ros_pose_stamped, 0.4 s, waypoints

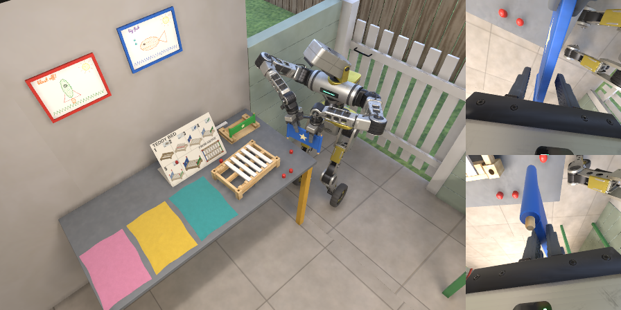R 371 -35 264, 0 34 -94, -100 0 0, 12. L 371 67 254, 0 0 -100, -100 0 0, 45. Base. Camera 1588 633 1606, -47 -47 -75, -64 76 -7
right_pose: {position: {x: 0.3714, y: -0.0352, z: 0.2640}, orientation: {x: -0.696, y: 0.697, z: 0.124, w: 0.122}}
right_gripper: {position: 0.0116}
left_pose: {position: {x: 0.3713, y: 0.0671, z: 0.2540}, orientation: {x: 0.708, y: -0.706, z: 0.001, w: 0.001}}
left_gripper: {position: 0.0451}
base: {forward: 0.0000, left: 0.0000, turn_left: 0.000}

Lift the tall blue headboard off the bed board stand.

right_pose: {position: {x: 0.3714, y: -0.0352, z: 0.2646}, orientation: {x: -0.696, y: 0.697, z: 0.125, w: 0.123}}
right_gripper: {position: 0.0003}
left_pose: {position: {x: 0.3711, y: 0.0671, z: 0.2539}, orientation: {x: 0.709, y: -0.705, z: -0.001, w: 0.002}}
left_gripper: {position: 0.0051}
base: {forward: 0.0006, left: 0.0000, turn_left: 0.000}
